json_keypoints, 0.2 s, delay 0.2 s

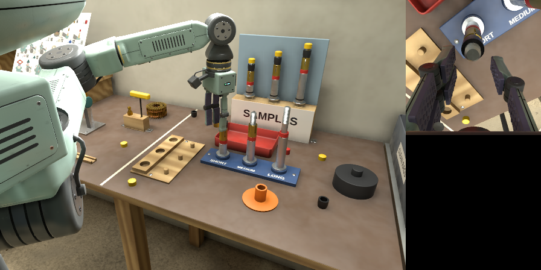R 735 -42 896, -1 0 -100, -56 -83 0, 42. Base. Camera 66 -329 1236, 79 39 -47, 44 -90 -1
{"arm": {"points": [735.9, -42.2, 1015.6, 752.7, -16.7, 895.5, 717.9, -67.6, 895.7]}, "base": [0.0, 0.0, 0.000]}

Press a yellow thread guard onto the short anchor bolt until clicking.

{"arm": {"points": [704.1, 39.7, 1013.7, 716.8, 67.3, 893.6, 690.8, 11.4, 893.8]}, "base": [-0.1, 0.1, 0.000]}
